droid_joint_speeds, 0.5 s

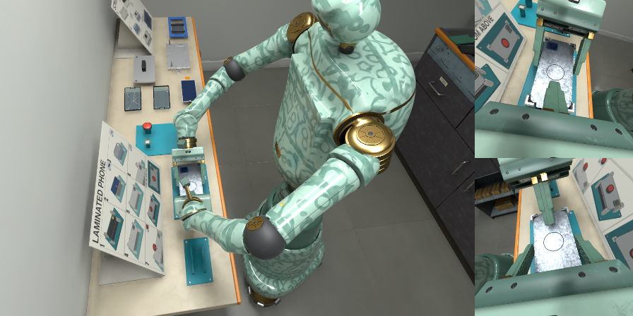R joints 44 27 -68 79 -101 54 -79, 439 -6 53, 0 77 -64, 100 0 1, 79. L joints 76 32 -120 82 -30 28 -107, 439 52 60, 0 -77 -64, -100 0 0, 0. Torso joints 451. Base. Camera 456 679 1035, -16 -61 -78, -98 17 7

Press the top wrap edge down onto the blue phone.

[0.01, 0.02, 0.00, 0.03, -0.01, 0.01, 0.03, 0.16, 0.00, 0.00, 0.00, 0.01, 0.00, -0.01, 0.00, 1.00, 0.000, 0.000, 0.000, 0.000]
